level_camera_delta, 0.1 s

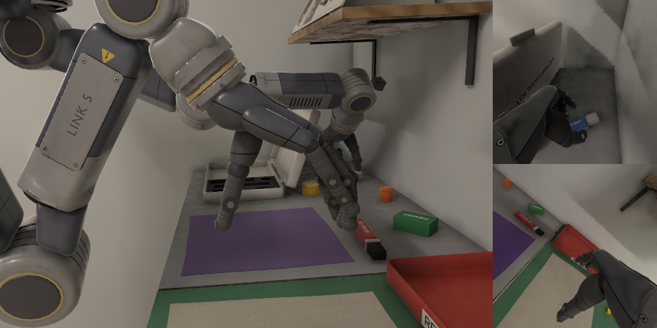R 29 141 387, 0 100 0, 100 0 6, 96, tips 15 -12 123, 21 106 124, 4 106 125, -13 107 122, -28 104 102. L 229 224 955, 35 90 25, 59 -1 -81, 31, tips 15 -15 125, 15 -78 126, 6 -43 75, -10 -40 66, -22 -39 60. Base. Camera 274, -1 22 98, 100 5 0

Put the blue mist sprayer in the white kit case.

R500500500500500500500 L501500500500500500499t500501500i500500500m500499500r500500500l500500500 B500500500
